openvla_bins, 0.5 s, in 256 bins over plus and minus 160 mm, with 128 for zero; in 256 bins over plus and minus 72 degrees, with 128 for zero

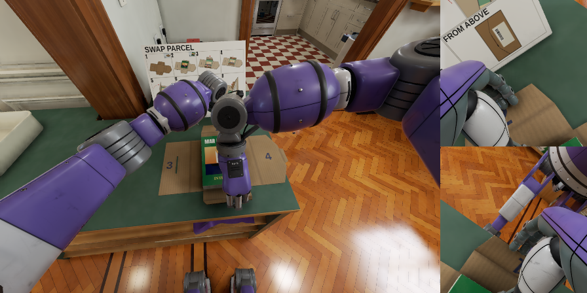R 47 112 419, -1 45 89, 14 89 -44, 60, tips 15 10 124, 21 83 125, 4 88 125, -12 84 122. L 11 -82 628, 13 80 58, 5 58 -81, 59, tips 15 -10 124, 21 -83 125, 4 -87 125, -13 -84 122. Base. Camera 474, 0 -61 -79

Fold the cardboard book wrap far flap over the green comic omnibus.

130 139 121 128 128 128 153 128 128 128 128 128 128 128 133 129 128 128 128 128 128 128 128 128 128 172 128 128 128 128 128 128 128 131 128 128 128 128 128 128 128
